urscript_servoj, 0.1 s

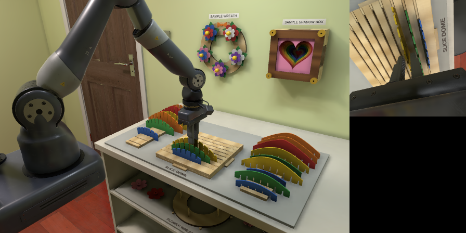R joints 25 47 90 0 43 66, 471 -190 88, -1 0 -100, -100 0 1, 14. Torso joints 575. Base. Camera -189 -678 518, 70 61 -38, 64 -77 -5
servoj([0.4332, 0.8238, 1.5715, -0.0024, 0.7512, 1.1432])
rq_move(222)
set_torso([0.575])
set_base([0.000, 0.000, 0.0000])

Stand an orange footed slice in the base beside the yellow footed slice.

servoj([0.4319, 0.7826, 1.5727, -0.0025, 0.7908, 1.1444])
